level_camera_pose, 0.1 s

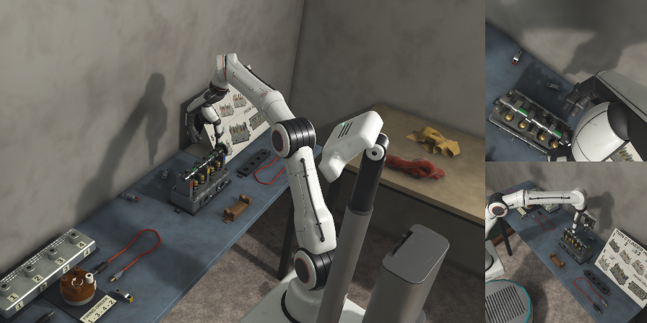R -29 1075 1601, 26 95 -17, -81 31 50, 75, tips 21 20 178, 34 116 179, 9 116 179, -14 57 93, -30 56 84. Base. Camera 2146, 5 59 81, 100 -9 0
R493769650526595483419531550075t500500500i500500500m500500500r500500500l500500500 B500500500

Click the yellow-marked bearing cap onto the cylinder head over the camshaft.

R492757648527595483419532550100t500486499i500511499m500512499l500500501
